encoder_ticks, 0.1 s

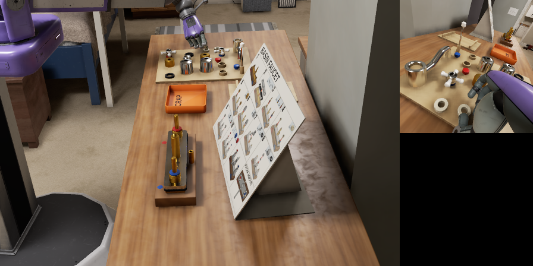R joints -48 77 226 -41 -87 141, 619 420 24, 37 7 -93, 19 -98 0, 15, tips 17 24 104, 17 71 105, 6 36 87, -8 32 79, -18 32 71. Torso joints 708. Camera 832 -1480 824, -11 84 -53, 99 11 -4
1502,2921,226,1576,1056,3649,15,17,24,104,17,71,105,6,36,87,-8,32,79,-18,32,71,708

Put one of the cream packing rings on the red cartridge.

1501,2907,231,1576,1066,3659,15,17,23,104,17,71,105,6,36,87,-8,32,78,-17,33,71,708
